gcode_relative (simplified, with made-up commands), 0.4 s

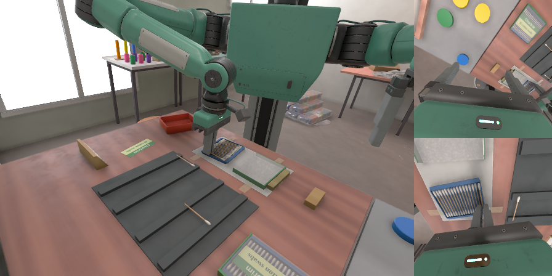R 443 -105 23, -2 -6 -100, 96 -28 0, 4. L 598 258 212, 0 0 -100, 0 -100 0, 110. Camera 946 56 351, -83 -28 -49, -35 94 6

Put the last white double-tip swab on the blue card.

T1 G91 G1 X0.0 Y-0.3 Z-0.7 A-0.3 B-0.3 C0.5 S14.4
